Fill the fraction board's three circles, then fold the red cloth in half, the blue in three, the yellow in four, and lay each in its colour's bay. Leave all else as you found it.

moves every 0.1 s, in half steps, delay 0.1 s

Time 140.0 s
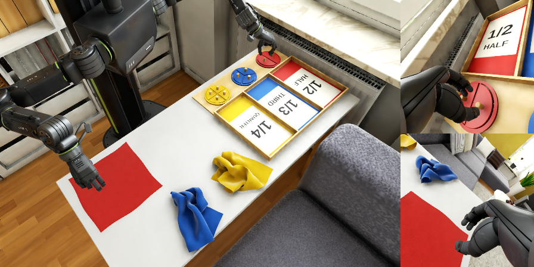C555 R412699346500600500562500422028t512519604i520559606m505559606r492534555l482532550e332668399 L566715510502600500400502494028t512481605i520440605m505440605r491466556l482467550e510654576

hold
R500498502
R502498502 B500499499
R505498505 B499498499
R507500505 B499497499
R509500508 B499497499
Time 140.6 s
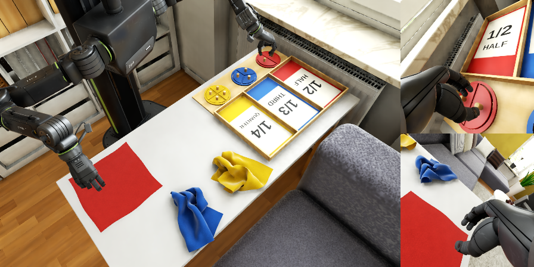C555 R412699345500600500562500422028t512519604i520559606m505559606r492534555l482532550e332668399 L566715509502600500400502494028t512481605i520440605m505440605r491466556l482467550e510654576

R513500508500498500500 B498496498
R517498509 B498495497
R518498511 B498495497
R520498512500498500500 B498494496
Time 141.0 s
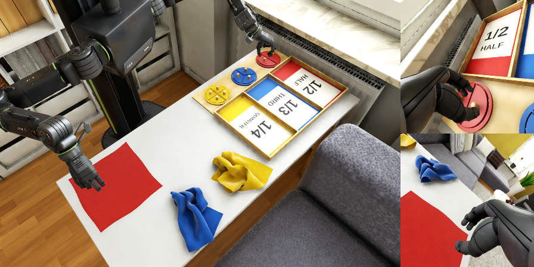C555 R412699345500600500562500422028t512519604i520559606m505559606r492534555l482532550e331668397 L564715507502600499400502495028t512481605i520440605m505440605r491466556l482467550e509654574

R526500515 B497493496
R526498515500498500500 B497492496
R528500515 B496492496
R531498518500496500500 B496491495
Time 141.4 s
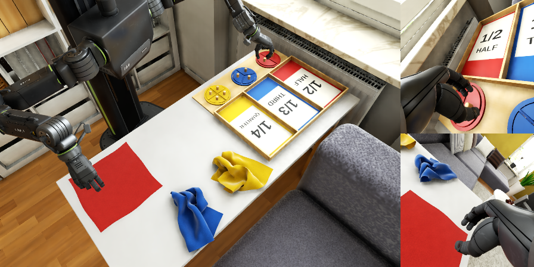C555 R412699345500600500562500422028t512519604i520559606m505559606r492534555l482532550e329667394 L562715504502600500400502496028t512481605i520440605m505440605r491466556l482467550e508654571

R535498520 B496491495
R537498521 B496490495
R539498521500496498500 B496489494
R541498523 B495489493
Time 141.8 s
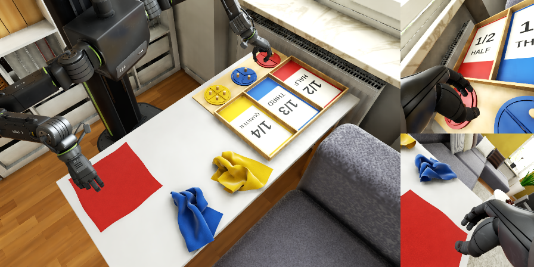C555 R412699345500600500562500421028t512519604i520559606m505559606r492534555l482532550e327666389 L559715498502600499400502497028t512481605i520440605m505440605r491466556l482467550e505654567

R542500524500496498500 B495489493
R544500524 B495488494
R548498527500496500500 B495487493
R550500525500496500500 B494486493
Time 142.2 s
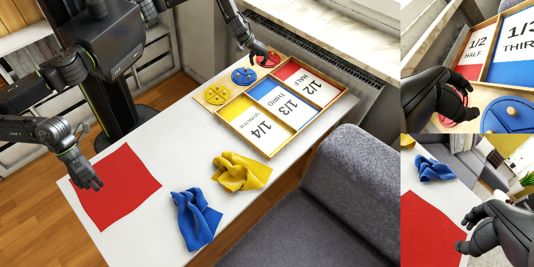C555 R411699345500600500562500421028t512519604i520559606m505559606r492534555l482532550e324666384 L555715492502600499400502499028t512481605i520440605m505440605r491466556l482467550e503654562

R550498527500496500500 B494486492
R552498530500496500500 B494486492
R554498530500496500500 B494486492
R558500531500496500500 B494485492
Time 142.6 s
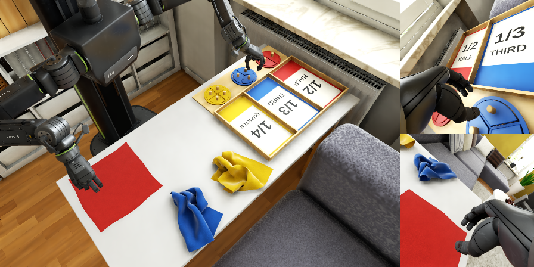C555 R411699345500600500562500421028t512519604i520559606m505559606r492534555l482532550e322665377 L550715486502600499400502501028t512481605i520440605m505440605r491466556l482467550e499654556

R558500531500494500500 B494485492
R558500531 B494484491
R559498533500494498500 B493484491
R561498533 B493484491
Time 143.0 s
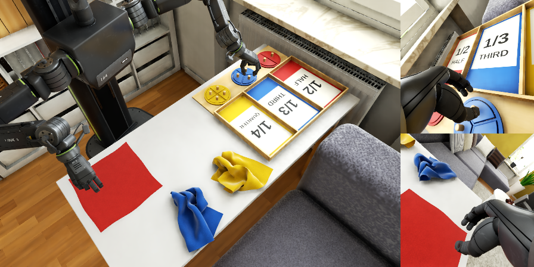C555 R411699345500600501562501421028t512519604i520559606m505559606r492534555l482532550e321664368 L544715478502600499400502504028t512481605i520440605m505440605r491466556l482467550e495654550

R561498533498496498500 B493484491
R563498534500496500500 B493483491
R563498534500494500500 B493483491
R563498534500494500500 B493483491
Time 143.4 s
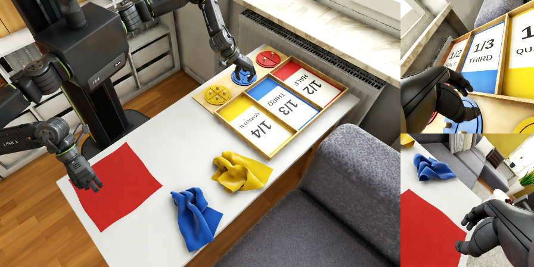C555 R411699345500600500561500421028t512519604i520559606m505559606r492534555l482532550e320663360 L537715469502600499400502507028t512481605i520440605m505440605r491466556l482467550e491654543

R565498536 B493483491
R565500536500494500500e570492472 B493483491
R565500536500494498500e570486474 B493483490
R565500536e569480476 B493483490
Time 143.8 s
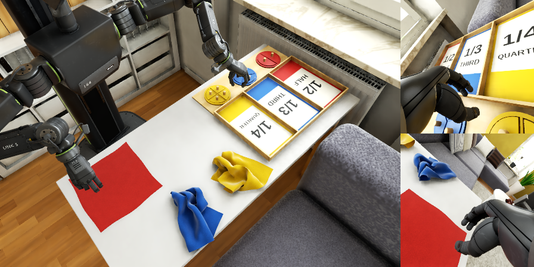C555 R411699345500600501562501421028t512519604i520559606m505559606r492534555l482532550e321663353 L530715461502600499400502509028t512481605i520440605m505440605r491466556l482467550e486654536

R563498536500494498500e571476480 B493483491
R563498534 B493483491
R563498534500494500500 B493483491
R563496534 B493483491
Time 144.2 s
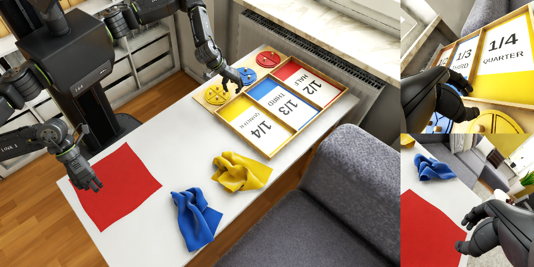C555 R410699345500600501562500421028t512519604i520559606m505559606r492534555l482532550e321660346 L523715452502600499401502512028t512481605i520440605m505440605r491466556l482467550e481655529

R563498534498496500500e575476487 B493484491
R563498534498494500500 B493484491
R563498534 B493484491
R561500533500494500500 B493484491
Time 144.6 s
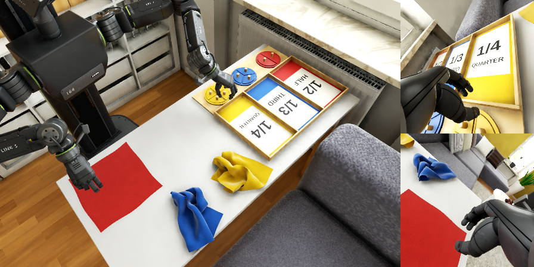C555 R411699345500600500562500421028t512519604i520559606m505559606r492534555l482532550e323657342 L516715445502600499401502515028t512481605i520440605m505440605r491466556l482467550e476655522

R557500533e568486496 B493484491
R557498533500496498500e563488497 B493484491
R556498530500496498500e563488499 B494485492
R556498530500494498500e561490501 B494486492
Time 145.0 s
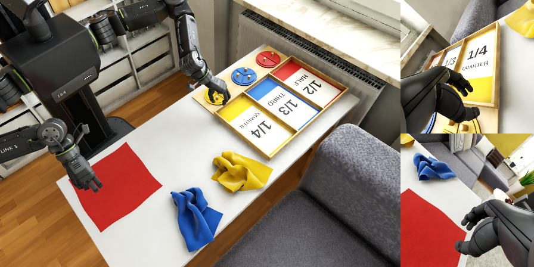C555 R410699345500600500561500421028t512519604i520559606m505559606r492534555l482532550e323654338 L509715438502600499401502517028t512481605i520440605m505440605r491466556l482467550e470654516

R556500530e562490503 B494486492
R554500530500496500500 B494486492
R550498527500496500500 B495487493
R548498527 B495487493
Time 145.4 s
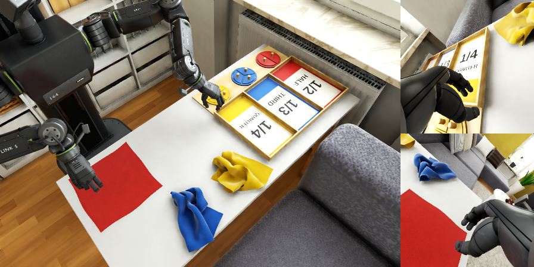C555 R411699345500600501562501421028t512519604i520559606m505559606r492534555l482532550e324653336 L503715431502600499402502519028t512481605i520440605m505440605r491466556l482467550e466654511

R546500525500496498500 B495487493
R544500524498496498500 B495488494
R541498523498496498500 B495489494
R541498523 B495490494
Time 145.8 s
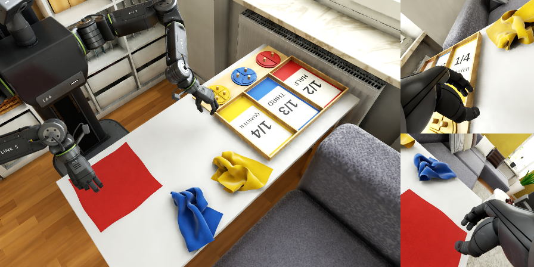C555 R411699345500600501562500421028t512519604i520559606m505559606r492534555l482532550e325652335 L497715426502600499402502521028t512481605i520440605m505440605r491466556l482467550e462654506

R539498521500496500500 B496490494
R537498521 B496490495
R533498518e535496508 B497491495
R531498518e537492511 B497492496
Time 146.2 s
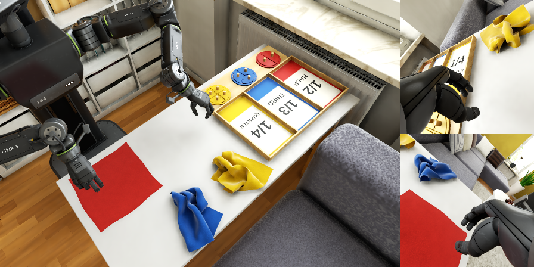C555 R411699345500600500562500421028t512519604i520559606m505559606r492534555l482532550e325652335 L493715422502600499403502523028t512481605i520440605m505440605r491466556l482467550e458654502

R528498515500498498500 B497493496
R528500515 B497493496
R522498514 B497494496
R520500512500498500500 B498494497
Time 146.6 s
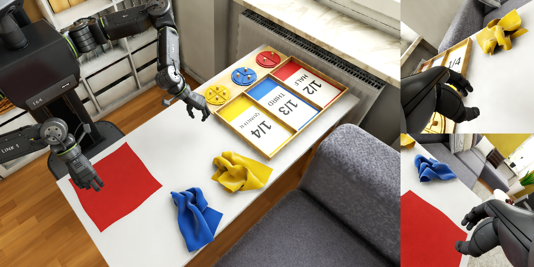C555 R411699345500600501562500421028t512519604i520559606m505559606r492534555l482532550e326651335 L489715419502600499403502524028t512481605i520440605m505440605r491466556l482467550e456654499

R516498511 B498495498
R515498509500498500500 B498496498
R513498508 B498497498
R509498508 B499497498
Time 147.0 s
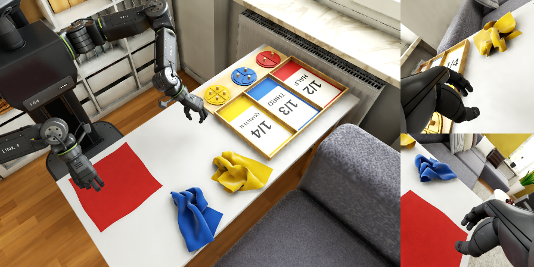C555 R412699345500600501562501421028t512519604i520559606m505559606r492534555l482532550e326651335 L487715417502600499403502525028t512481605i520440605m505440605r491466556l482467550e454654498

R507500505
hold
hold
R500498502
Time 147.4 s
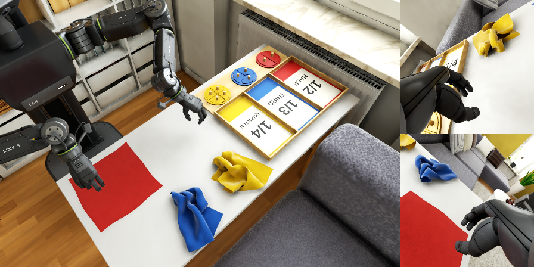C555 R412699345500600501562501421028t512519604i520559606m505559606r492534555l482532550e326651335 L486715416502600499403502525028t512481605i520440605m505440605r491466556l482467550e453654497

hold
hold
R494502499t500497500i500503500m500504500 L487498494500504500500t500504500i500497500m500497500
R490508500t500491500i500509500m500509500e492492499 L475498483500508500500t500509500i500491500m500491500
R482516499t500490500i500510500m500510500e490482500 L453500467500516500500t500510500i500490500m500490500
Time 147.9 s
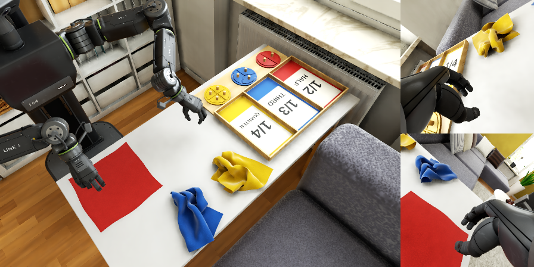C555 R412699346500600501562500421029t512519604i520560606m505560606r492534555l482532550e326651335 L486715416502600499403502525029t512481605i520439605m505439605r491466556l482467550e453654497

R476522498498498500500e482476499 L432500449500524498500
R470528497e478476498 L416502438500530498500
R466532496e476476498 L405502430500534500500
R464534496498498498500e478476500 L399502427500536500500
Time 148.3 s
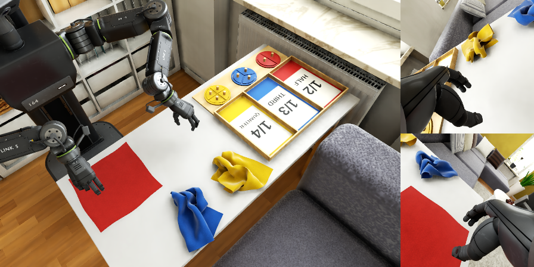C555 R410702345500600500562500422048t512509604i520570606m505570606r492534555l482532550e324649335 L478715410502600499406502535048t512491605i520430605m506430605r491466556l482467550e454654493

R464534496e478476500 L398502425500536500500
R464534498e480478500 L396502424500536500500
R464534498500498500500e480488498 L396502424500536500500
R464534496500498500500 L396502424500536500500
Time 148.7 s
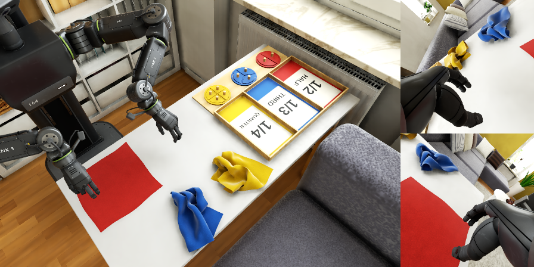C555 R404708345501600499563498422049t512509604i520570606m505570606r492534555l482532550e320645335 L461716397502600499416502554049t512491605i520430605m506430605r491466556l482467550e455652484

R464534498498496500500 L396502424500536500500
R466536498 L397504427500536500500e492498417
R468538498 L403508430498534500500e490496421
R472542497 L416518438498528500500
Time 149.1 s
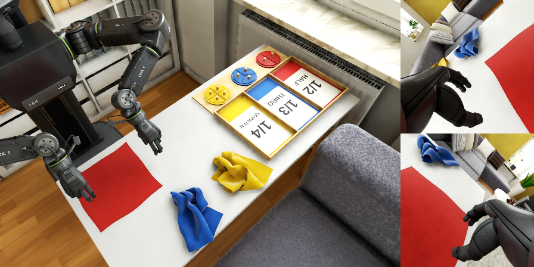C555 R399714344502600498564498423049t512509604i520570606m505570606r492534555l482532550e317645334 L445716386502600499427502568049t512491605i520430605m506430605r491466556l482467550e454651472

R476546498 L430528447498520502500
R482548499 L448538460
R488548500 L464544471
R494544501 L478542484
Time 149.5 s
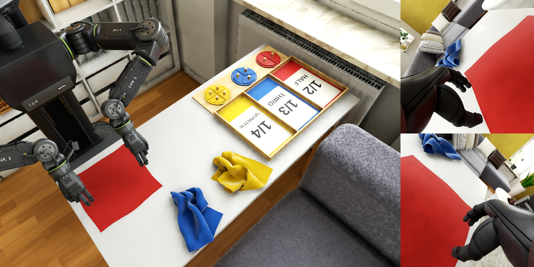C555 R395721344502600498564498423049t512509604i520570606m505570606r492534555l482532550e314649333 L435721378502600498435503576049t512491605i520430605m506430605r491466556l482467550e452652461

R496540501 L487538494500502500500
R498530502 L494528499
R498520502 L498520500
R500512500 L500512500
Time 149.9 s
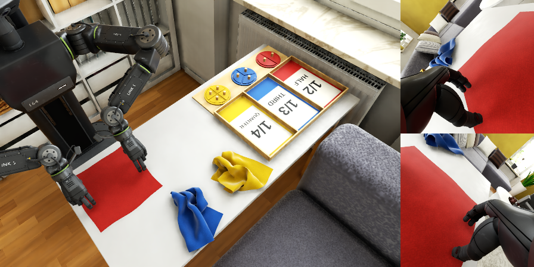C555 R395727343501600498564498423049t512509604i520570606m505570606r492534555l482532550e315653332 L433726376502600498435502576049t512491605i520430605m506430605r491466556l482467550e452656457

hold
hold
hold
R498498502
hold
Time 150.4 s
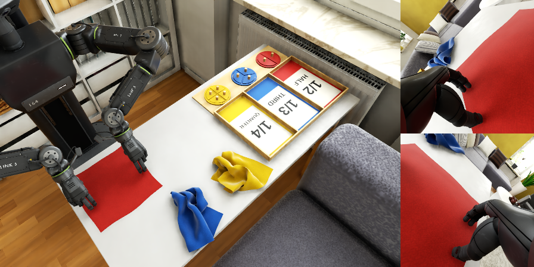C555 R395728343501600498564498423049t512509604i520570606m505570606r492534555l482532550e315654332 L433728376502600498436503576049t512491605i520430605m506430605r491466556l482467550e452657457

hold
R500500502 L498500502
R500502502 L500502502
R500504502 L500504502
R500506500 L500506502
R500506500
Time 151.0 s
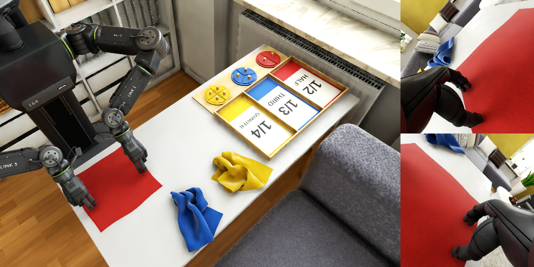C555 R395728343501600498564498423049t512509604i520570606m505570606r492534555l482532550e315655332 L433728376502600498436502576049t512491605i520430605m506430605r491466556l482467550e452657457

R498506500 L498506502
R498506502
Lt501501500
Rt501500500 L500504500
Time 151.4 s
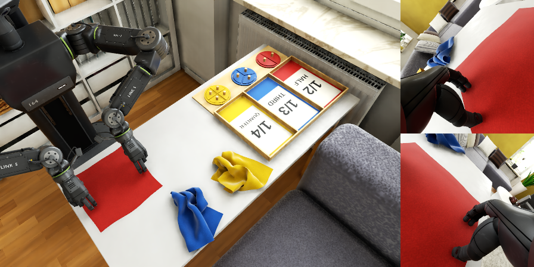C555 R395729343502600498564498424049t512509604i520570606m506570606r492534555l482532550e316655332 L433729376502600498436502576048t512491605i520430605m506430605r491466556l482467550e452658457

R500504500t501499500
hold
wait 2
Rt501503501i500498500m500497500 Lt501498500i500503500m500503500
Rt501506501i500496500m500495500 Lt501495500i500505500m500505500
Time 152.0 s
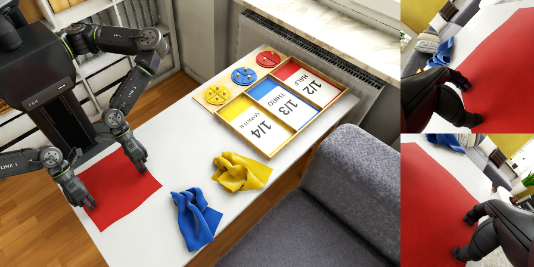C555 R395729343501600499564498424049t512508604i520570606m505570605r492534555l482532550e316655332 L433729376501600498436502576049t512492604i520430605m506430605r491466556l482467550e452658457

Ri500496500m500495500 Li500505500m500505500
Rt501504500i500495500m500494500 L500502502t501495500i500505500m500505500
R498504500i500495500m500494500 Lt501495500i500505500m500505500
Ri500494500m500494500 Li500505500m500505500
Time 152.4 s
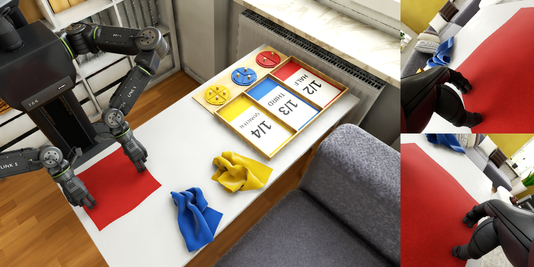C555 R395729344501600499564498424044t512510605i520566606m505565606r492534555l482532550e316655332 L433729376501600498436502576043t512490604i520435605m505434605r491466556l482467550e452658457

R498502500t501499500i500494500m500494500 L500504500t501495500i500505500m500505500
Ri500494500m500494500 Li500505500m500505500
R500504500i500494500m500494500 Lt500495500i500506500m500505500
Ri500494500m500494500 L500502500t500494500i500506500m500505500
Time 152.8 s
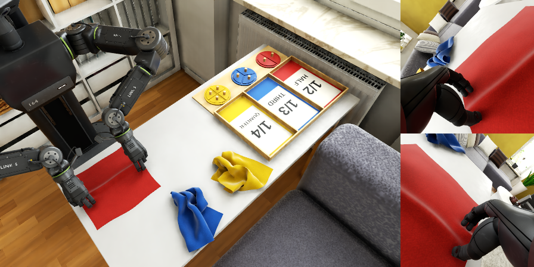C555 R395729343501600499564498424036t512509605i520558606m505557606r492534555l482532550e316655332 L433729376501600498436502576034t512488604i520442605m505441605r491466556l482467550e452658457

Ri500494500m500494500 Li500506500m500505500
Ri500493500m500494500 Lt501494500i500506500m500505500
Ri500493500m500494500 Lt501494500i500506500m500505500
Ri500493500m500494500 L500504502t501494500i500506500m500505500
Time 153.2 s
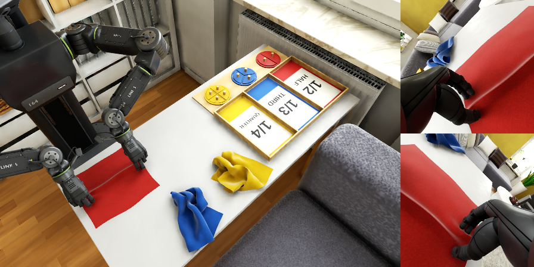C555 R395729343501600499564498424030t512509605i520551606m505551606r492534555l482532550e316655332 L433729376501600498436502576025t512485605i520448606m505447605r491466556l482467550e452658457

Ri500493499m500494500 Lt500494500i500507500m500505500
Ri500493498m500494499 Lt500493500i499507499m500505500
Ri499494499m500494500 Lt500493500i499508498m500506500
Rt501509499i499498499m500498499 L500502500t500493500m500506500
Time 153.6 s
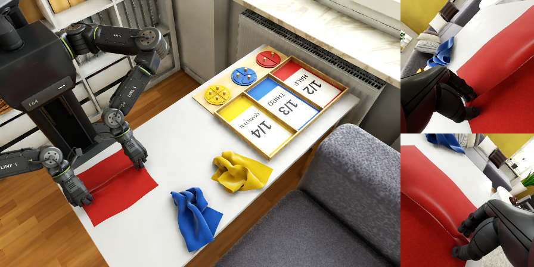C555 R395729343502600498564498424022t512509605i521543606m505543605r492534555l482532550e316655332 L433728376502600498436502576013t512480605i521455606m505453606r491466556l482467550e452658457

Rt501519498i498495498m499495497r500500498l500500498 Lt500493500m500506500
Rt502527495i497491496m498491495 L500504500t500493499m500505499
Rt502524494i497492496m498490495r500500497l501500498 Lt501492498i499503499
Rt501519494i497495497l501500498 L500504502t501484495i497508497m499507496r500500498l500499499
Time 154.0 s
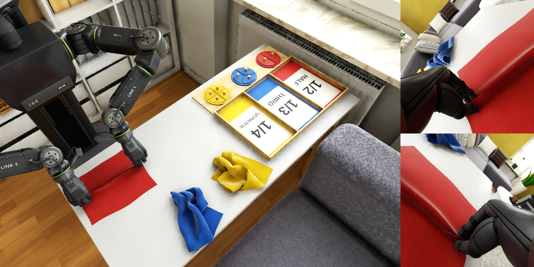C555 R395729343501600499564498424001t513522604i519534603m505536603r492534554l482533549e316655332 L433728376502600498436502576003t512475605i521459605m506459606r491466556l482467550e452658457

Rt501520494r500500498 Lt502477492i496511495m498509494l501500498
Ri497495497r500500498l500500498 Lt502476491i496511495m498510494r500500497l501500498
R498504500r500500498l500500498 Li497511495l501500498
Rt501520494r500500498 Lr500500498l501500498
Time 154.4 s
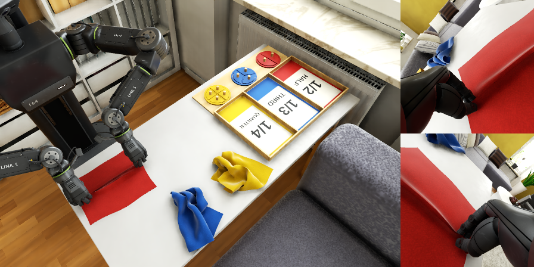C555 R395729343502600499564498424000t513523604i520535603m505535603r492534552l483533547e316655332 L433728376502600498436502576000t512473605i517461605m506461605r491466554l482467548e452658457

Rr500500498l500501498 Lr500500498l500500498
Rr500501498 Lr500500498l500500498
Lr500500498l500500498
Rl500501499 Li496510495r500500498l500499498
Rr499501499 L500504500r500499498
Lr500499498
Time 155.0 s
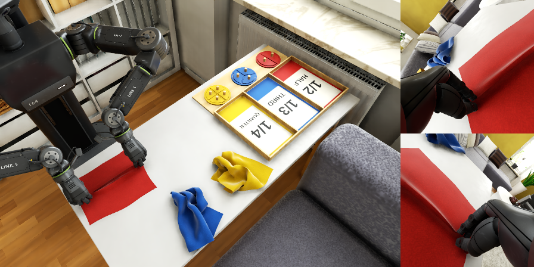C555 R395729343502600499564498424000t513523604i520536603m505535603r492534548l482534543e316655332 L433728376502600498435503576000t512473605i520462604m504461605r492467549l482466544e452658457

Rl500501499 Ll500499499
Rr500501499 Lr500499499
hold
Lr500499499
L500502502r500499499
hold
L500504502
hold
hold
L500502500
hold
L500504500
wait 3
L500502502
hold
hold
L500500500
R498500500 L500498500
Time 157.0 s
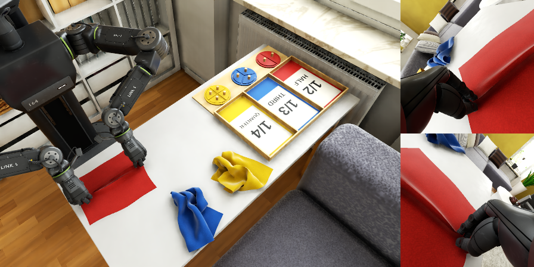C555 R395729343502600499564498424000t513523604i520536603m505535603r492536547l482535542e316655332 L433728376502600498435503576000t513473605i521462604m504461605r492464547l482465543e452658457

R498494500 L500492500
R498488500 L500486500
R500480502 L498480502
R500474502 L498474502i496508496
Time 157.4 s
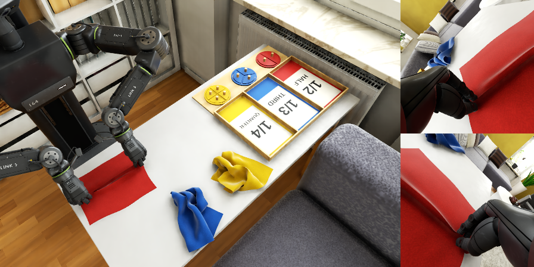C555 R395728343501600499564498423000t513524604i520536603m505536604r492536547l482535542e315655332 L433727376502600498435502576000t512473605i520463604m504461605r492464547l482465543e452658457

R500468502 L498468502
R498464502 L498464502
R498458502 L500456502i498510496
R498452502 L500452502
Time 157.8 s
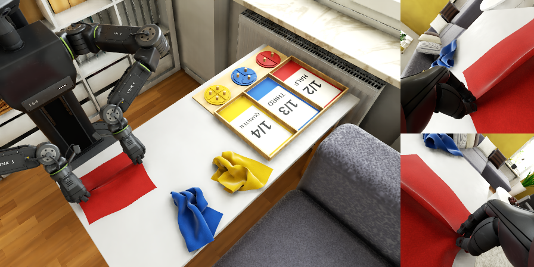C555 R395724343502600498564498423000t513524604i520536603m505536604r492536547l482535542e314653332 L433724376502600498436503576000t511473605i517462604m504462605r492464547l482465543e452656458

R498448502e491468505 L500448502e497468506
R500446502 L498446502t503477491
R500444502 L498444502
R500444502 L498444502
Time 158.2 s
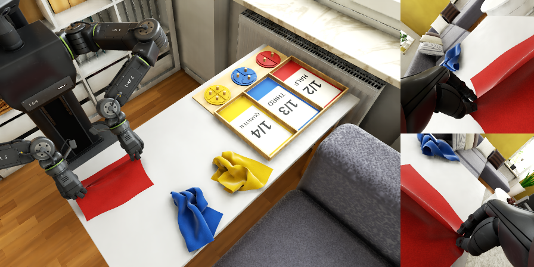C555 R395716343502600498564498423000t513524604i520536603m505536604r492536547l482535542e313649333 L433715376502600498436503576000t512473605i520462604m504461605r492464547l482465543e452651459

R498444502 L500444502
R498442502 L500444500
R498444502 L500442500
R500442502e492468509 L498444502
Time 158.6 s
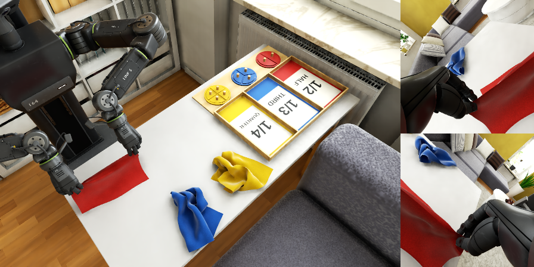C555 R395707343502600498564498423000t513524604i520536603m505536604r492536547l482535542e311645333 L433707376502600498436503576000t512473605i520462604m504461605r492464547l482465543e451647461

R500444502e490460510 L498444502
R500444502e493450517 L498444502e493468507
R498446502e493454515 L500446502e487458506
R498450502 L500448502e485452505
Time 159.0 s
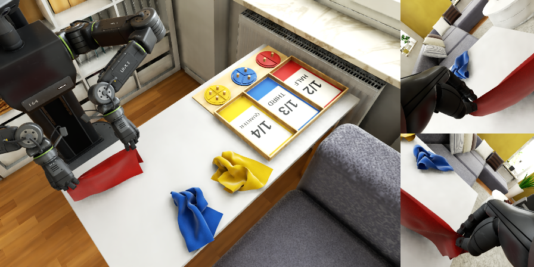C555 R395699343502600498564498424000t513524604i520536603m505536604r492536547l482535542e309639335 L433698376502600498435503576000t512473605i520462604m504461605r492464547l482465543e451643462

R498458502 L500458502e487460504
R500468502 L498468502
R500480502
hold
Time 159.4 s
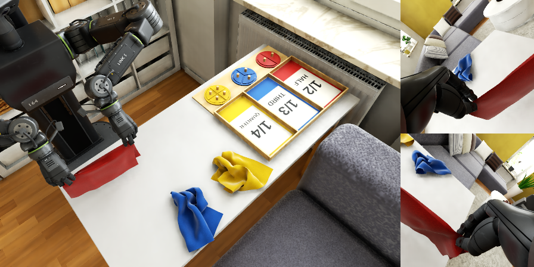C555 R395693344502600498564498423000t513524604i520536603m505536604r492536547l482535542e308634337 L433692376502600498435503576000t512473605i520462604m504461605r492464547l482465543e449637463

hold
hold
hold
hold
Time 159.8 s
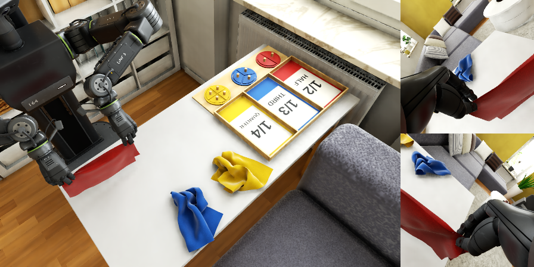C555 R395692344501600498564498423000t513524604i520536603m505536604r492536547l482535542e308634337 L433692376502600498436503576000t512473605i520462604m504461605r492464547l482465543e449636464

hold
R498500500
hold
hold
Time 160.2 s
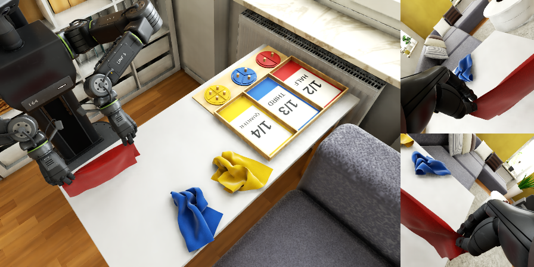C555 R395692344501600498564498423000t513524604i520536603m505536604r492536547l482535542e308634337 L433692376502600498436503576000t512473605i520462604m504461605r492464547l482465543e449636464

hold
R498498502 L500498502
hold
hold
